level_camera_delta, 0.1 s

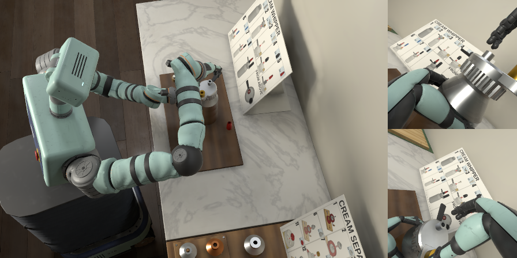R 12 1214 852, 1 100 0, 74 -1 67, 78, tips 13 -6 105, 18 85 105, 4 85 105. L 13 1336 857, 85 9 -53, -53 -1 -85, 77, tips 12 7 104, 18 -84 106, 3 -81 106. Base. Camera 1469, -2 88 48, 100 3 0

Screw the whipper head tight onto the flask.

R501501500501444501499t500500500i500500500m500500500 L500500500501500500485t499460501i500518503m500514500 B500500500
